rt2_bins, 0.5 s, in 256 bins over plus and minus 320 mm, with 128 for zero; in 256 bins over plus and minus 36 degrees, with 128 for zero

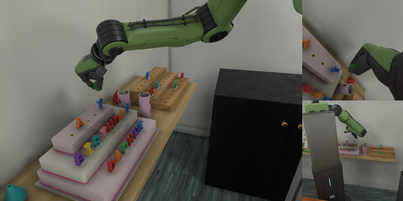R 408 -486 186, -13 -40 -91, 87 -48 9, 0, tips 15 35 125, 16 56 126, 6 45 65, -10 42 58. Base. Camera 333 184 478, -14 -87 -48, -98 18 -4

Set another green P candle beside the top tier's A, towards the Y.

0 141 166 135 172 118 107 255 128 128 128 128 128 128 128 128 128 128 128 128 128 128 128
